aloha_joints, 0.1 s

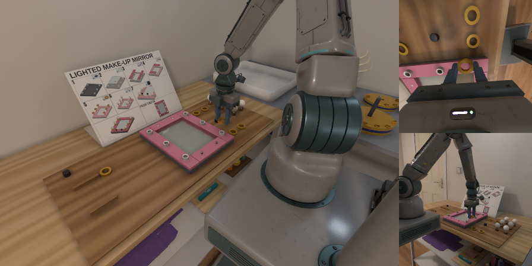R joints 59 35 35 128 -44 29 -74, 400 -191 88, 0 0 -100, -100 9 0, 37. Torso joints 541. Base. Camera 19 410 534, 52 -62 -59, -77 -64 0
[1.038, 0.616, 0.619, 2.234, -0.762, 0.505, -1.296, 0.33, 0.541, 0.000, 0.000, 0.000]

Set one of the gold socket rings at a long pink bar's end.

[0.967, 0.596, 0.564, 2.318, -0.810, 0.424, -1.204, 0.24, 0.541, 0.000, 0.000, 0.000]
